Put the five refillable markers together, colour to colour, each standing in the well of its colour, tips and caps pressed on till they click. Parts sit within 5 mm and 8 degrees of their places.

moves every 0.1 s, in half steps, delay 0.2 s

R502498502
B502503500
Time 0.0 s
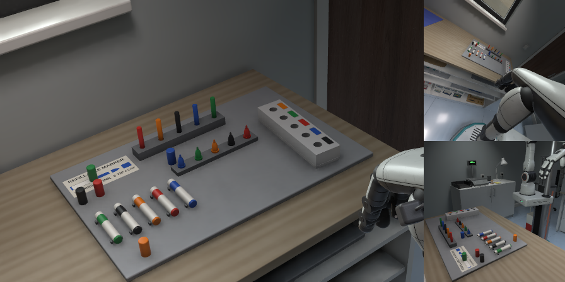C534 R546641386501600500470500595136t521485675i530648677m506649678r482650673l460647646e651566406

B508511500
B515523500
R496502504 B522533500
B527541500
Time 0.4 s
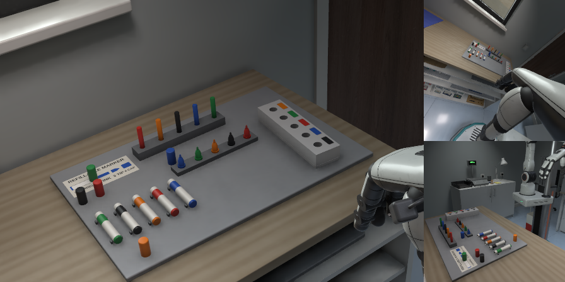C534 R538641388500600500470500595136t521484675i530648677m506649678r482650673l460647646e645566407

B531547500
B534552500
B535553500
B533550499
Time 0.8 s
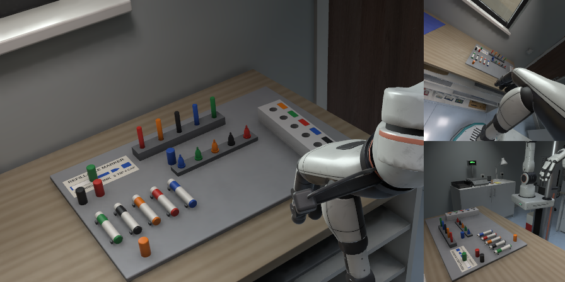C534 R517641394500600500470500595136t521484675i530648677m506649678r482650673l460647646e622566414

B529545499
B525538500
B519529500
B513519500
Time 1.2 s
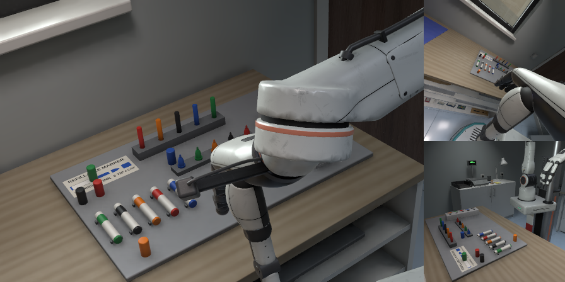C534 R494642401501600500470500595136t521484675i530648677m506649678r482650673l460647646e599566420

hold
hold
hold
hold
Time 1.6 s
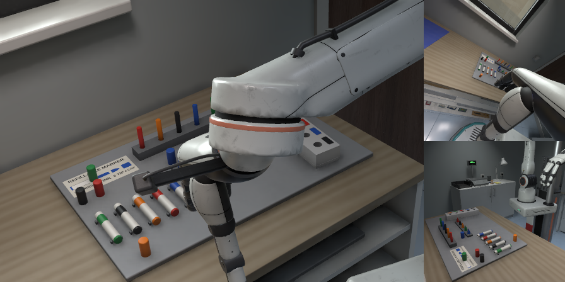C534 R489641402501600500470500595136t521484675i530648677m506649678r482650673l460647646e594566422

hold
hold
hold
hold
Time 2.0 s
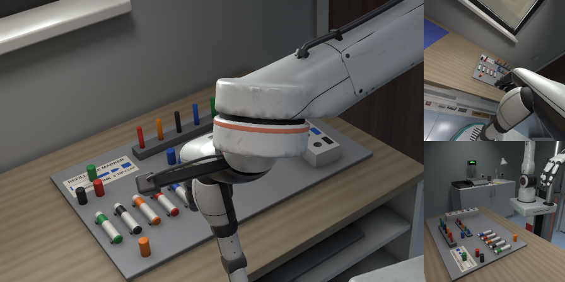C534 R489641402501600500470500595136t521484675i530648677m506649678r482650673l460647646e594566422

Rr500498500
Ri502500500m501500500r500472500l501489505
Ri503500500m502500500r501427480l505450508
Ri503500500m503500500r503415438l510415480
Rr503447427l509427438
Rr502484453l506467436
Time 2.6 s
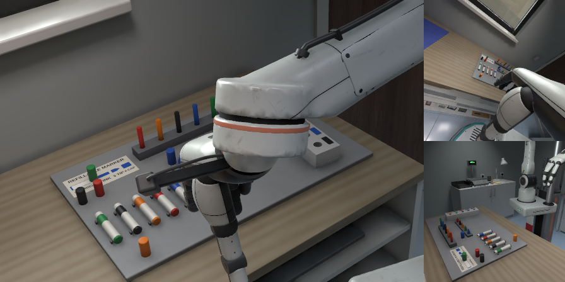C534 R489641402501600500470500595136t521484675i533648677m508649678r485561628l467569639e594566422

Rr501499486l501496467
Rr501500497l500502490
R500500504t500502501i500494501m500497500r500501495l500501495
R490506518506494504500t500508501i500489501m500492500r500501495
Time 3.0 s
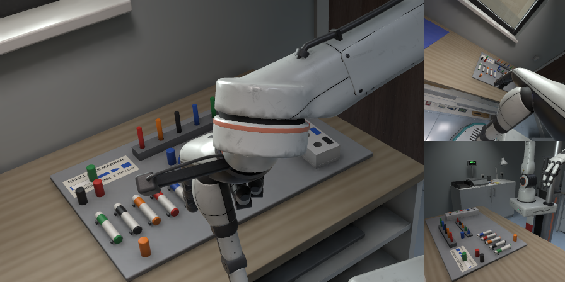C534 R489641402501600500470500595136t521484675i533648677m509649678r486557598l470555587e594566422

R479512534512486508500t500513501i500486500m500488500l500500499
R475516540514480510500t500513501i500489500m500488500
R475516542516474514500i500489500m500488500
R475516542516470514500i500488500m500488500
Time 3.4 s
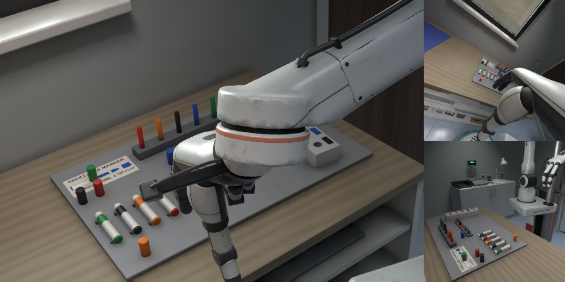C534 R484644408497600507461492592117t521496676i533632678m509637678r486557594l470555585e595566422

R471516546518470514500i500488500m500488500
R467518549518470516500t500502498i500488500m500488500
R467520553516468516500t500508499i500488500m500488500
R467520557516470514500t500511500i500488500m500488500
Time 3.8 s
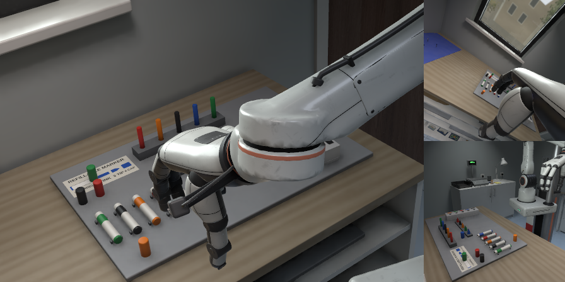C534 R477648418485597517443477579097t522501677i533617678m509621678r486557594l470555585e601567425

R465520559514472512500t500512500i500488500m500488500
R463522557512472508500t500513500i500488500m500488500
R463522559512474508500t500512500i500488500m500488500
R463522561510474506500t500512500i500489500m500488500
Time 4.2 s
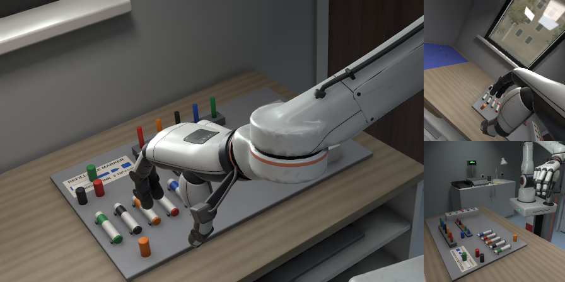C534 R467654432475594522428466560061t522518677i533599678m509603678r486557594l470555585e605567424

R463522561508476504500t500511500i500495500m500489500
R463520559506478502500t500511500i500496500m500495500
R461520559504478502500t500511500m500496500
R461520561502476500500t500512500
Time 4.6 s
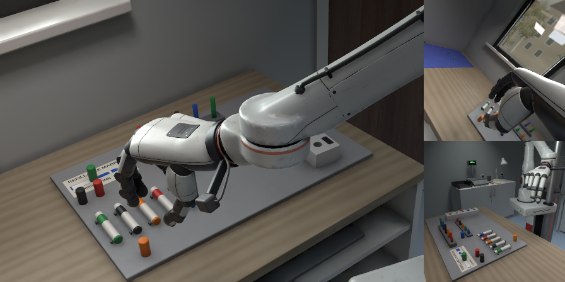C534 R459658443471593522419464546039t522531677i533591678m509591678r486557594l470555585e602566420

R461520563502476498500t500503499i500498499m500497499
R461518563500476498500t501514496i499493498m500493497r500500497l500501497
R463516563500476496500t499503500i500501500m500501500r499500500l501500500
R463516561498474494500t500507499i500498499m500498499r500500499l501500499
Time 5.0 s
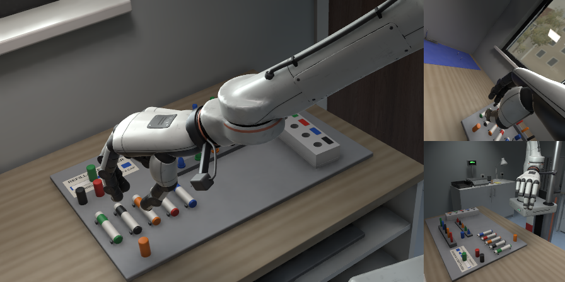C534 R449665457470594516410466528019t522545675i533585677m509586676r486557592l469556583e590566420

R461514557498474494500t501514496i499494498m500494498r500501496l500501497
R461514557498474494500t500498501i501502501m500501501r500500501l500500501
R461518557496472492500i501506502m500505502
R463524555496470492500r500500503l500500502
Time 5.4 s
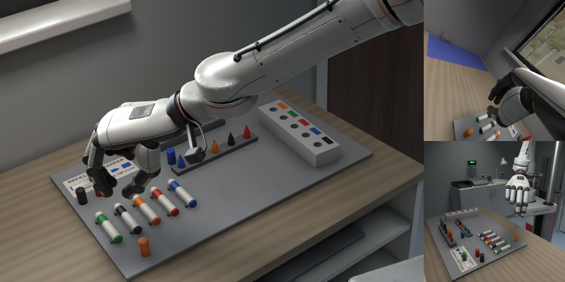C534 R441670469474596508404473510015t522550675i533586677m509585677r486557592l470556583e576567427

R465528553498468492500l500500501
R469532546498470492500
R471534542498470490500
R473538536498468490500l501500500
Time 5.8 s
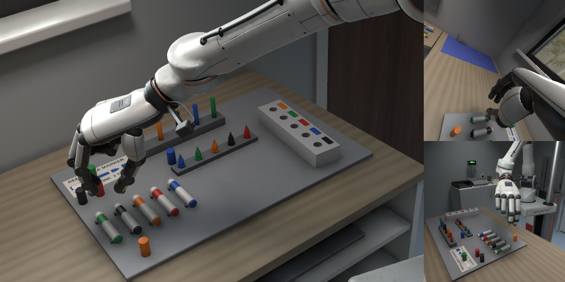C534 R434677479481598500403481487025t522544676i534590678m509589678r486557594l469555585e560574439

R476540532500468490500
R480542526502470490500
R484542520502470490500
R488544516502470488500
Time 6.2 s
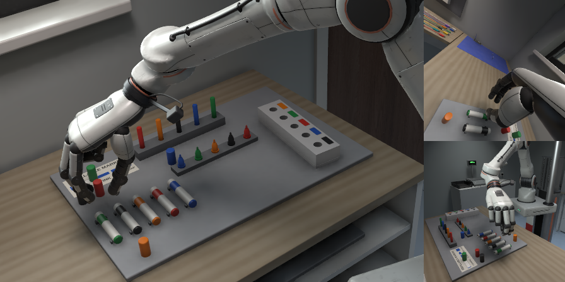C534 R429685485489599497406488467025t522543676i534590678m509589678r486557594l470556585e545585450

R490544512502472488500
R494544508502480490500
R498542504502488494500
R500524500500494498500
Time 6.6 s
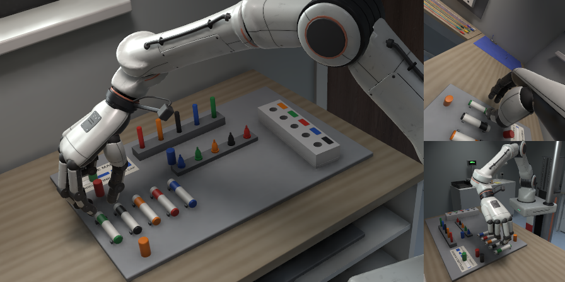C534 R427695488499600497415497448025t522543676i534590678m509589678r486557594l470556585e535597458

R500506498
R502496500
hold
hold
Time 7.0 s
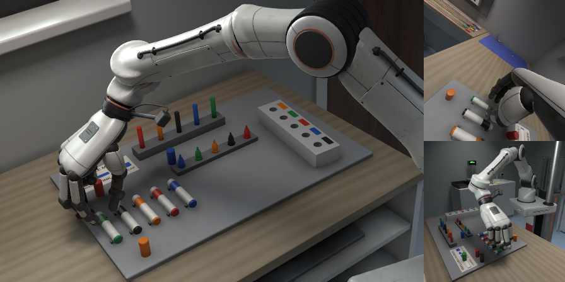C534 R427699488500600496416498446025t522543676i534590678m509589678r486557594l470556585e533600459

hold
R504496498
R504494498
hold
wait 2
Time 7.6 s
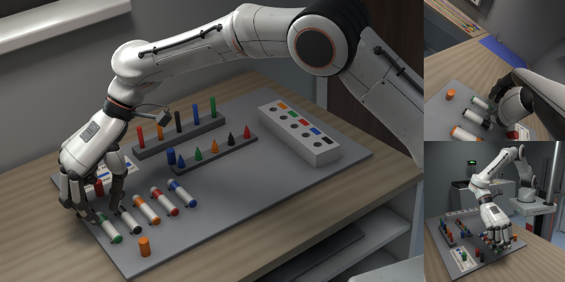C534 R427698488500600496416498446025t522543676i534590678m509589678r486557594l470556585e533599459

R506510492500500498500
R508524488
R506532492
R504526498
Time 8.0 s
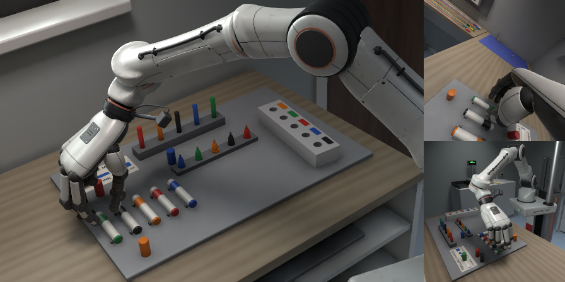C534 R428702487501600496416499446025t522543676i534590678m509589678r486557594l470556585e533599459

R504518498
R502512498t500502500i500497500m500498500
R502506498t500504500i500495500m500495500
Ri500494500
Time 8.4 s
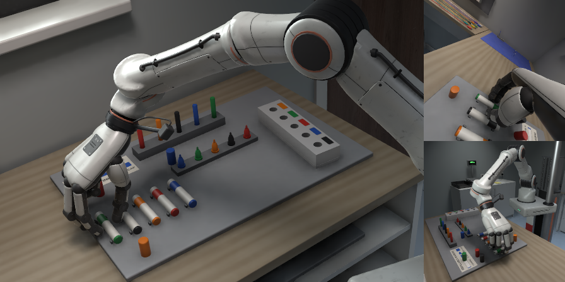C534 R428706487501600496416499446023t522544676i534589678m509589678r486557594l470556585e532601459

Rt499504500i500494500m500495500
R502502498t499505500i500499500m501500500
Rt500505500m500501500
Rt500506500m500501500
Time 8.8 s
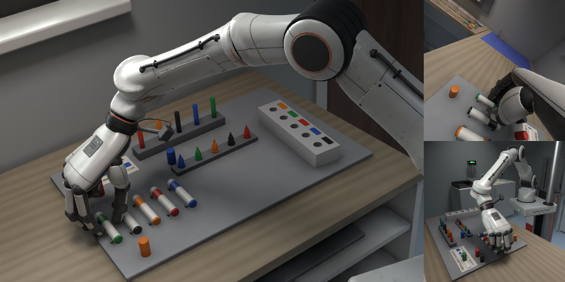C534 R428706487501600496416499446016t522547677i534584679m509585678r486557594l470556585e532601459

Rt500507500
Rt500508499
R502500498t499509499
R502494496500500500500t499510498
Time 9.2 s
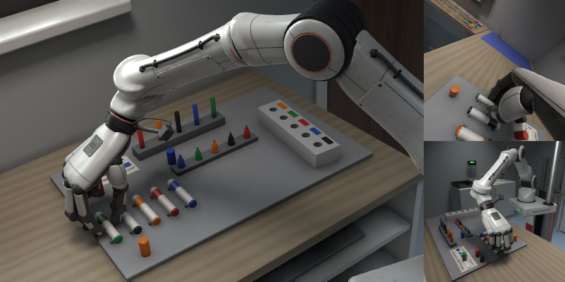C534 R428706487501600497416499446015t522549678i534585679m509586678r486557594l470556585e532601459

R504480496t500507498i499496499m500497499r500500499l500500499
R506456498502498506500t501506497i499494498m500495498r500500496l500500496
R516438508506496512500t501506498
R538434523506492518500r500500496l501501496
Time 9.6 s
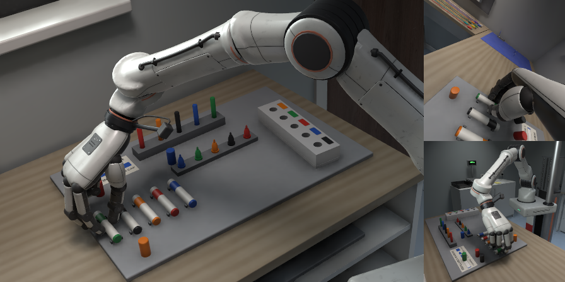C534 R428702487500600497416499445012t521552677i534585679m509586678r486557592l470556583e534599458

R563444541506488522500i499496499r500500496l501501497
R577462555506486524500
R583478561506488524500t502507498r500501497l500501498
R587488563506492524500
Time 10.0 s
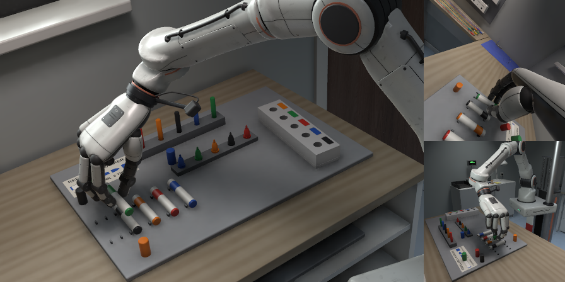C534 R441690497481598503423487438012t521551678i533585678m509585678r486557587l470557578e545588458

R589492561508494522500
R587492561512498522500
R589492563514500524500
R587492561516500524500
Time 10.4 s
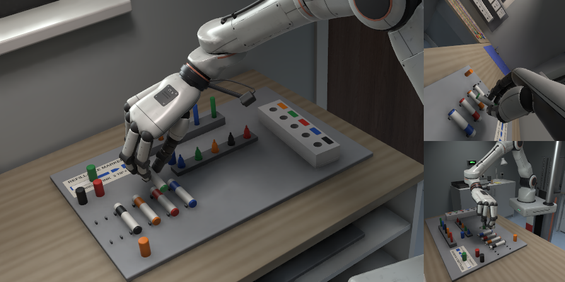C534 R456688509465593509427479435012t522551677i533585678m509585678r486558586l470558577e558582459

R589494561518502524500
R587494559520506524500
R587494559524508522500
R585494559526508520500
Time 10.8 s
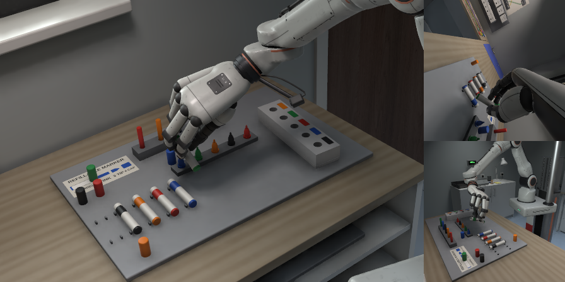C534 R474685523448582523430474433012t522551677i533585678m509585678r486558586l470558577e569579460

R585496559528510520500
R583496557530512518500
R581496555532514516500
R575496553532514512500
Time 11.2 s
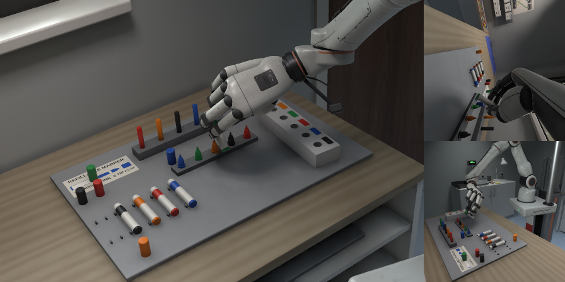C534 R494683538438564545429478433012t522551677i533585678m509585678r486558586l470558577e578577460

R575496553532516510500
R571496553534516509500
R569496551534516507500
R569498551534516503500
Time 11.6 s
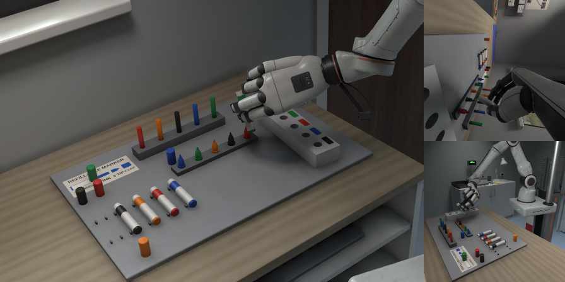C534 R509682551440545566423488437012t522551677i533585678m509585678r486558586l470558577e583576461

R565502547532516502500
R557508541522514500500
R540510531512512500500
R520504516
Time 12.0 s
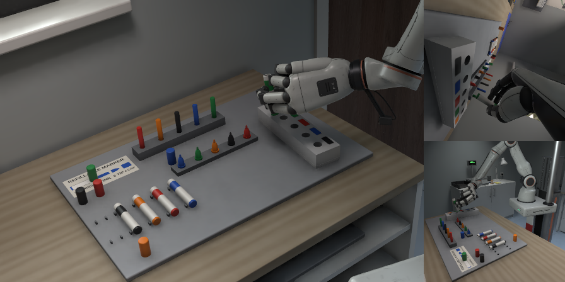C534 R522682560446530578418498444012t522551677i533585678m509585678r486558586l470558577e588578465

hold
R500498498
hold
hold
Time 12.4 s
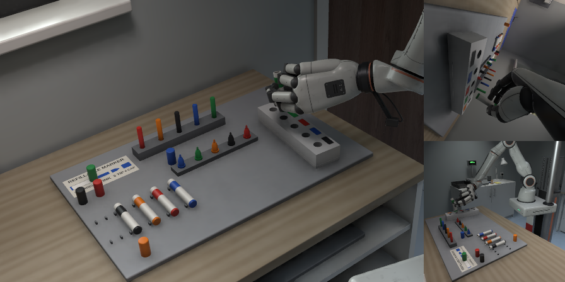C534 R524682563448529581416500446012t522551677i533585678m509585678r486558586l470558577e588578466

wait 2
R500500498
hold
R500498498
hold
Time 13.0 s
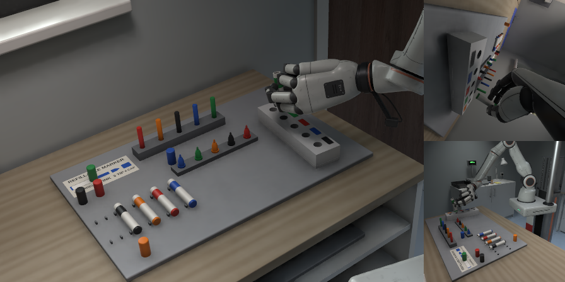C534 R524682563448529581416500446012t522551677i533585678m509585678r486558586l470558577e588578466

hold
R502508498500500498500
R502520498
R500522498500500498500
R500516498
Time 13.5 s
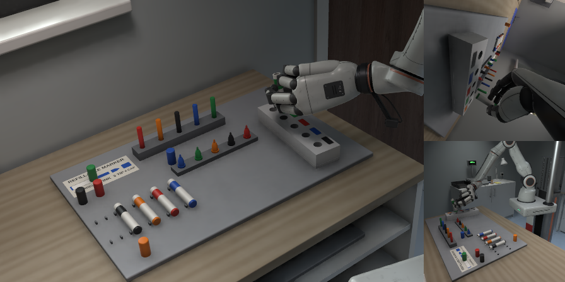C534 R524685563449530581416500446012t522551677i533585678m509585678r486558586l470558577e588579467

R500508502
R498504506
R498502504
R500502498502500502500
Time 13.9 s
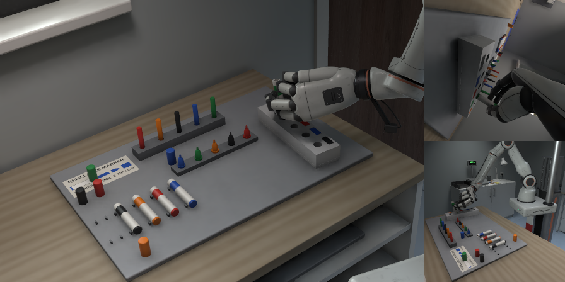C534 R523687564449530581416501446012t522551677i533585678m509585678r486558586l470558577e588580469

R506504492510500508500
R510508486518500512500
R510512486520500514500
R506512490518500512500
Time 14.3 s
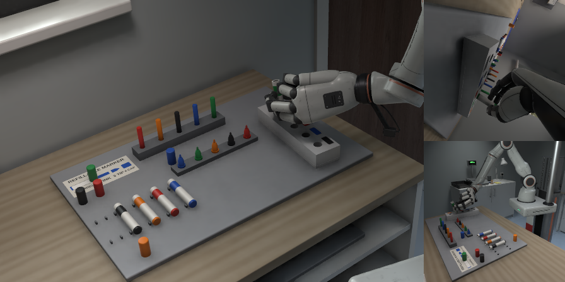C534 R524688562448522582416501446012t522551677i533585678m509585678r486558586l470558577e588582472

R504514494512500508500
R504518494506500504500
R504518496502500500500
R502516496498500498500
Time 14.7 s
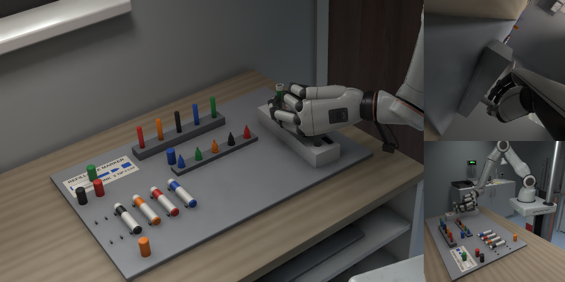C534 R525691561447511584416500446012t522551677i533585678m509585678r486558586l470558577e589587478

R502508498496500498500
hold
hold
Rt501506498i500497499m499498499
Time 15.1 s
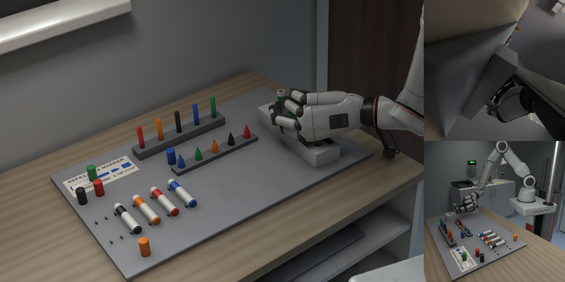C534 R525694561447513584416500446012t522551677i533585678m509585678r486558586l470558577e589588479

Rt500502500i500499500m500499500
Rt500499500i500501500m500501500
Rt500499500
Rt500499500i500502500m500502500
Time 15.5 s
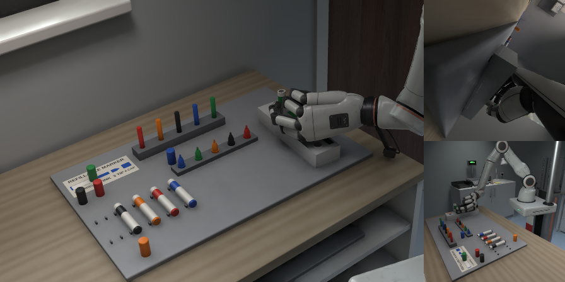C534 R525694561447513584416500446014t521550678i534586679m509586678r486558586l470558577e589588479

Rt500498500i500503500m500503500
Rt500495500i500505500m500505500r500500501
Rt500494499i500502500m500503500r500500503l500499502
Rt500497499i500499500m500501500r500499506
Rm500498500r500499506l500499502
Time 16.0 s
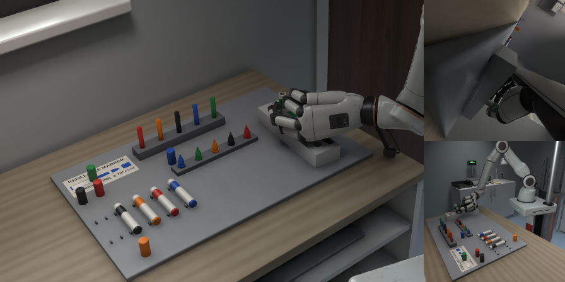C534 R525694561447513584416500446022t521546678i534590679m509590678r486558586l469557577e589588479

R502496496r499500503l500500502
R512484480r499500502l500500502
R521466462500500498500l501500502
R511460456494500496500l501500502
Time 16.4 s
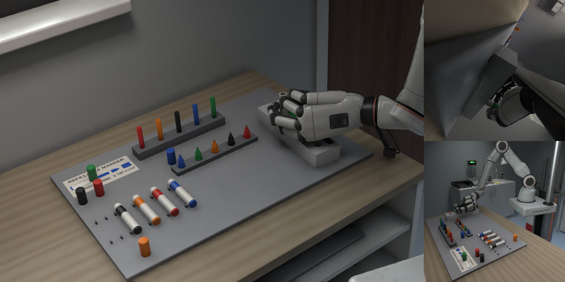C534 R526693560447513584416500446022t521545677i534588678m509589678r486557592l469556581e589586477

R487464462486500492500t500499500i500502500m500501500l501500502
R455478461478500486500l500500502
R429488449472500480500l500499502
R417496443470500478500
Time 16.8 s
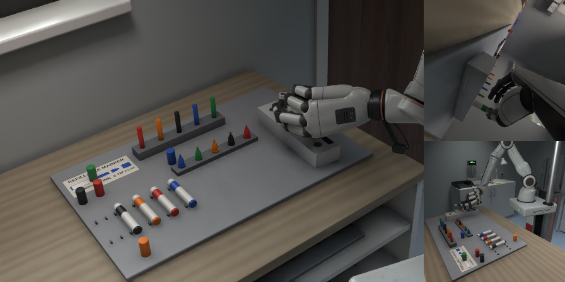C534 R524686551448524582416500446024t521544677i534589678m509589678r486557593l470556583e588577464

R417498441468498480500
R417498443466498481500
R417498445468498480500
R423498451470498482500
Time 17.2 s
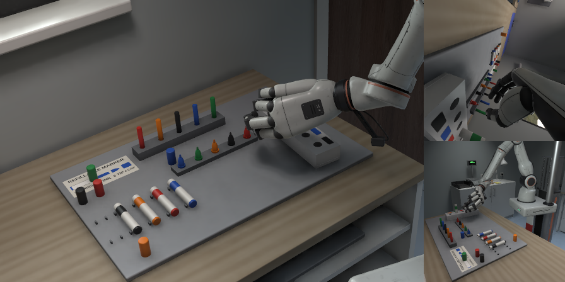C534 R508688540453548574416501446025t521544677i534590679m509589678r486557593l469555585e582571449

R431498455472498484500
R439498459474498486500
R441500463476500488500
R445500467480500488500
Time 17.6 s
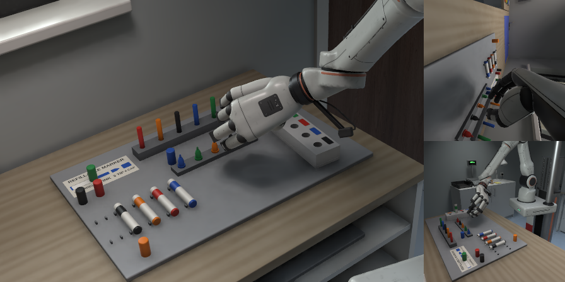C534 R492689529461569561416501446025t521544677i534590679m509589678r486557593l469555585e578570444

R447500467480498488500
R449500467480498490500
R452500469480500490500
R452500469480500490500
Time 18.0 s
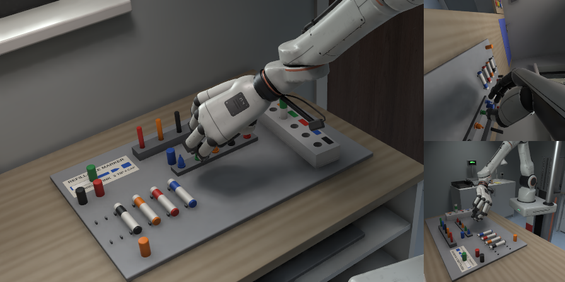C534 R480690521469581550416501446025t521544677i534590679m509589678r486557593l469555585e572572445

R450500469480500490500
R450502469480498488500
R449500467480498488500
R445500465478500488500
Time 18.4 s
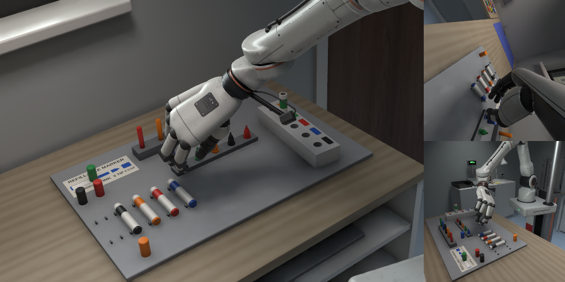C534 R469692514476590537416500446025t521544677i534590679m509589678r486557593l469555585e565574449

R441502463478500488500
R437502463476500488500
R437502463476502486500
R435504461474502486500
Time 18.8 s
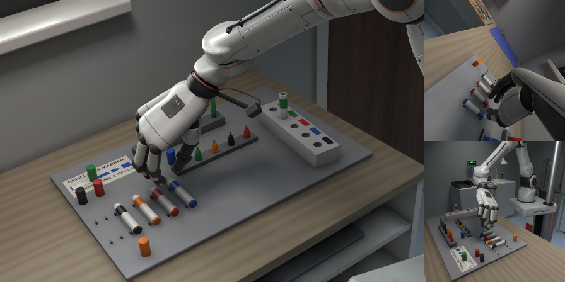C534 R457693506486597521416500445025t521544677i534590679m509589678r486557593l469555585e555580453

R429510457474500486500
R435516461478500488500
R447524467484500492500
R472516478490500498500
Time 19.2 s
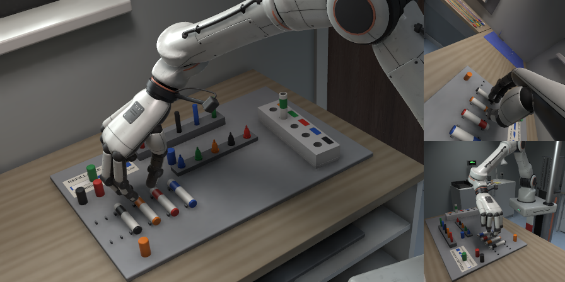C534 R441696495499600501416500446025t521544677i534590679m509589678r486557593l469555585e542591458

R492504492
R502496498
hold
hold
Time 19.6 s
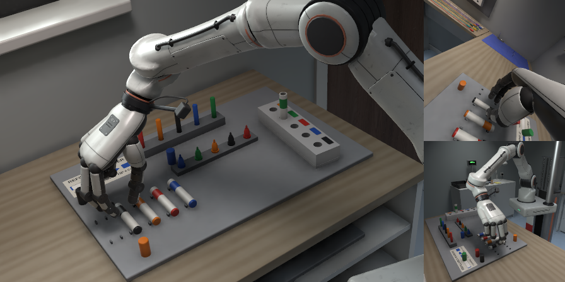C534 R437698493501600497416499446025t521544677i534590679m509589678r486557593l469555585e538595460

hold
hold
R504496502
hold
hold
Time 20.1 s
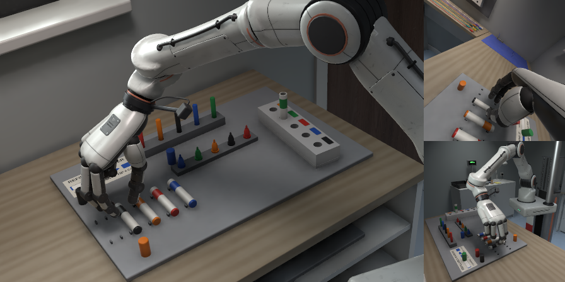C534 R437698493500600497416498446025t521544677i534590679m509589678r486557593l469555585e538595460

hold
R504510498
R504524498
R502530498
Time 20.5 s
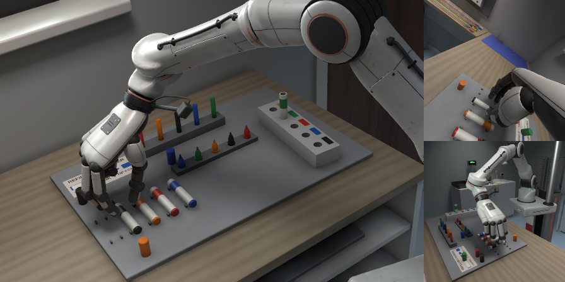C534 R437698493500600497416498446025t521544677i534590679m509589678r486557593l469555585e538595460

R502528500
R502520500
R502512500t500503500i500496500m500497500
Rt500505500i500493499m500495500
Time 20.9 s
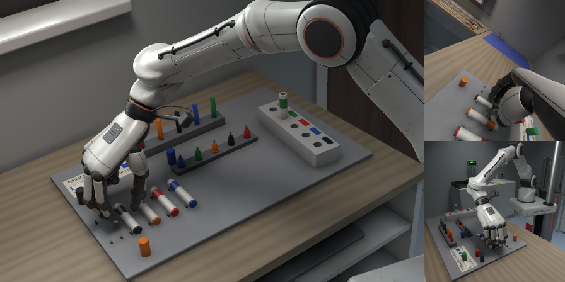C534 R437705493501600496416499446025t521544677i534590679m509589678r486557593l469555585e537598461

R504502498i500493499m500495500
Rt500505500i500494500m500495500
Rt500505500i499500500m499500500
Rt500506500m500500499
